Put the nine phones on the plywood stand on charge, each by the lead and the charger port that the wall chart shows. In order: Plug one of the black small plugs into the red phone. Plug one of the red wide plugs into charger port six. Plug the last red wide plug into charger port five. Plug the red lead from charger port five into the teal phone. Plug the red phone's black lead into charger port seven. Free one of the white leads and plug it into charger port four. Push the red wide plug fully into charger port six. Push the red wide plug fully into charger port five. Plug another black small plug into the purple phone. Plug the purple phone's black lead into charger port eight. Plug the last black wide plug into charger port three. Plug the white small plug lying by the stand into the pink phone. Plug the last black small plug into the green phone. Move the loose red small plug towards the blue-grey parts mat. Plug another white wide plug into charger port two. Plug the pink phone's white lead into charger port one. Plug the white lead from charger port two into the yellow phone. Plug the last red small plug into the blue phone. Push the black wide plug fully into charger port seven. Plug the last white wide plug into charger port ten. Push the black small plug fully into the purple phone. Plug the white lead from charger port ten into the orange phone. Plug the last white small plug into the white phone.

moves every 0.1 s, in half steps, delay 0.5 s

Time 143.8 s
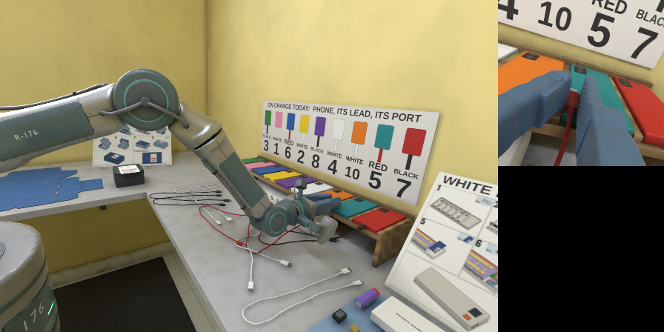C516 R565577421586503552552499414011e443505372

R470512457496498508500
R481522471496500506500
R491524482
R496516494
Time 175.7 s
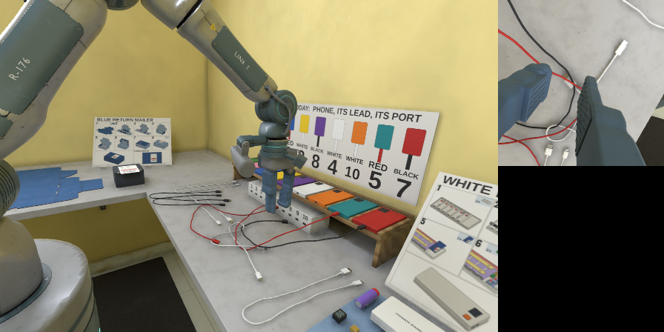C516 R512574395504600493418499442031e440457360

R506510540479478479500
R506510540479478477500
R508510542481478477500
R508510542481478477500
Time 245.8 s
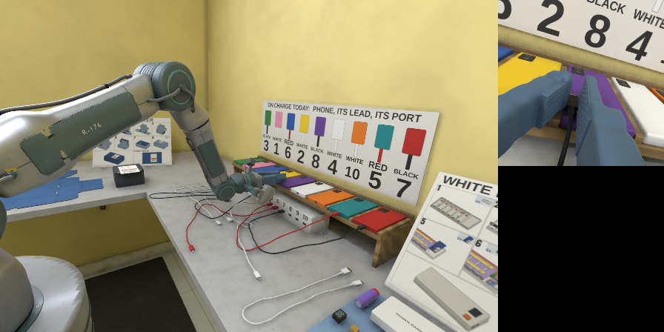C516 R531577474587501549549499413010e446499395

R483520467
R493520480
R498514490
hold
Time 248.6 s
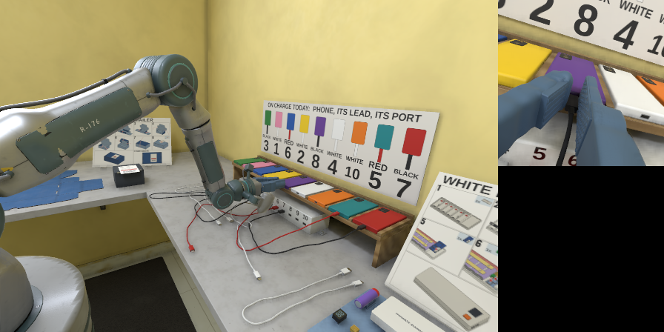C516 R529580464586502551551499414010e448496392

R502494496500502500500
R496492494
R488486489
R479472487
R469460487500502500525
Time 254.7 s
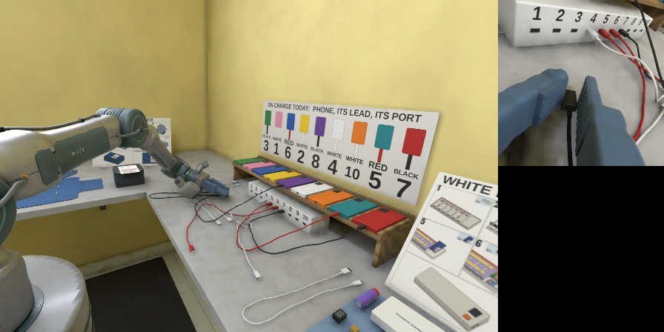C516 R476601481591535477479490403015e409526416

R498514498
R498506498500500500510
R498502496500500500506
hold
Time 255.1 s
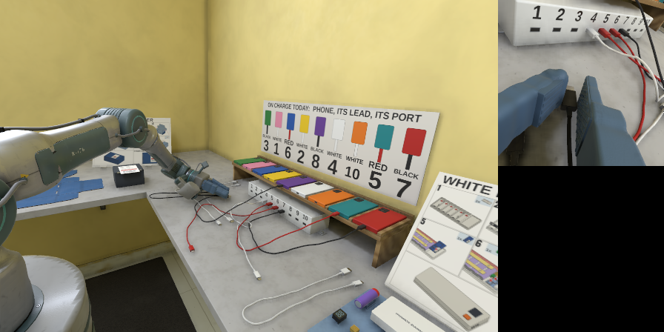C516 R477602481591535477480490403015e409526416

hold
hold
hold
hold
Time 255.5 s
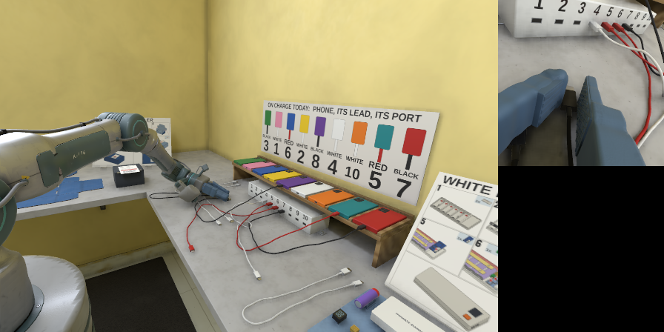C516 R476604481591535477479490403020e409529417

hold
R498496504500488500500
R496498510500476500497
R494502508500480500500
R496506504
R498506500500498502495
hold
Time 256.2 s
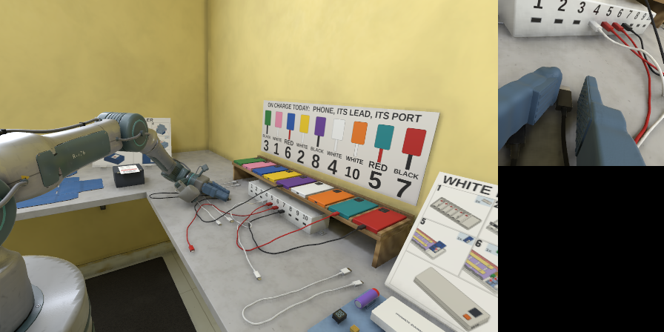C516 R476605481591534477479490403020e409529417

R496504496
hold
R496500496498500502497
R496494496
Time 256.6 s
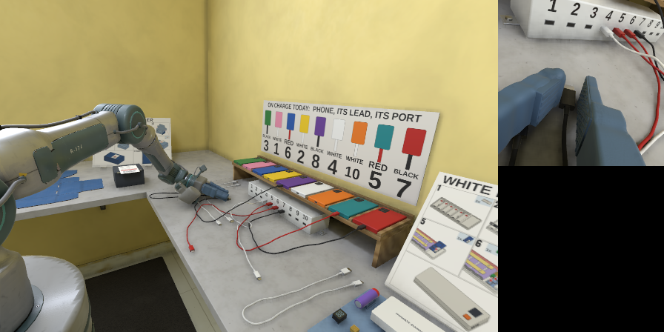C516 R476605482593534488490490401017e408524416

R496484496
R496472496500500500500
R498472496
hold
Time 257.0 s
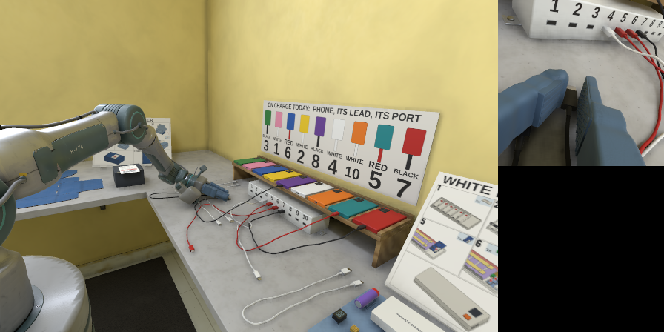C516 R476605483593534488491491401014e408524416

hold
hold
R517480471500496500493
R537464442500492500500
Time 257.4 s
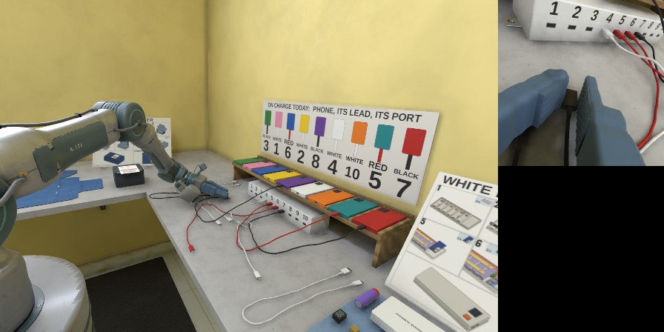C516 R476603482593535488491490401014e408521415

R549456422500488500500
R550462418500486500500
R552468416500484498500
R554472414500484498500
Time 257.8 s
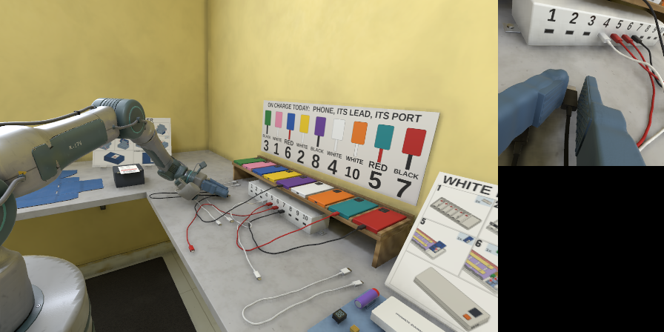C516 R476601482593535488491490401014e408520415

R556480414500484500500
R560486414500484500500
R566494419500484498500
R569502425500484498500
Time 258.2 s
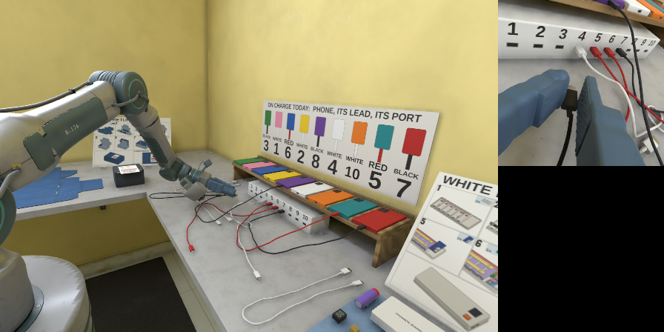C516 R485594469594534496499490400013e414501409

R577508433500484498500
R579508439500484500500
R566478449500484500500
R548446458500484498500
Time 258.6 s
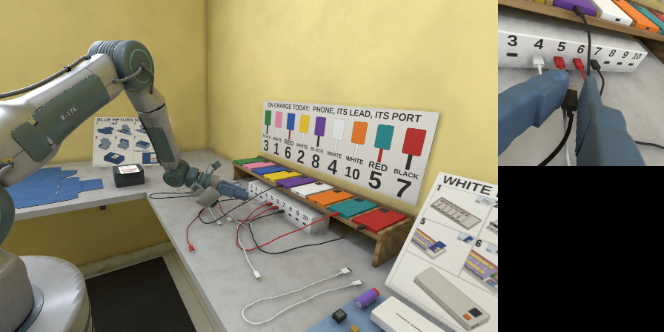C516 R497590452594534508512490401013e423487399

R535456479502482498500
R530494499500482498500
R529538515500484500500
R527562519500486500500
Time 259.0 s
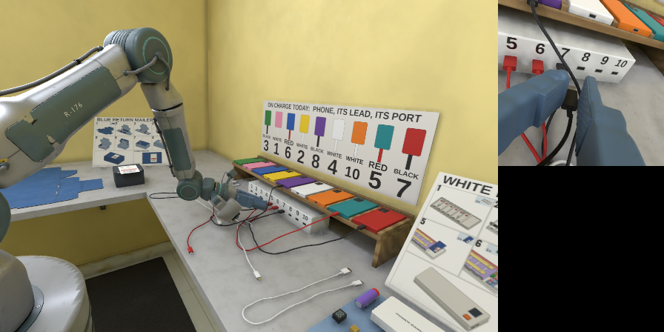C516 R513592438592533519523490403013e436484391

R521564515502488500500
R516548509
R508524502
hold
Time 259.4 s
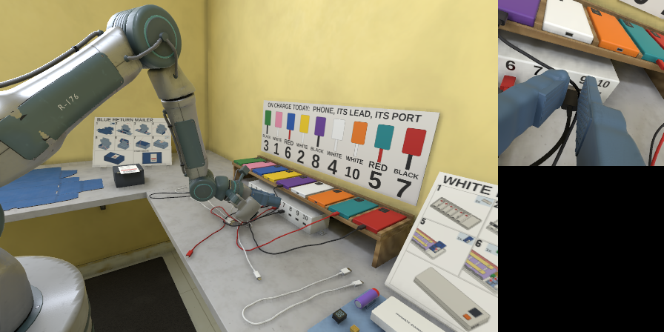C516 R522586433590532530535490407013e443478382

hold
hold
R500496500500500498500
R514496505500502498500
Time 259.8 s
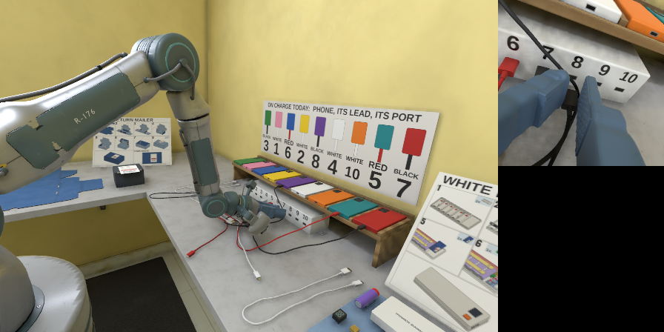C516 R527598437587532538542491410013e451489385

R526494509498504498500
R524496507
R512496505
R504496500
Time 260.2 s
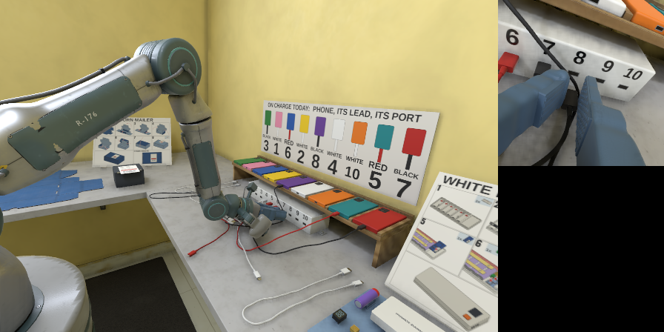C516 R528599437587532538542491410013e451490386

R504496500
R504496500
R506496502502500498500
R506494502504500494500
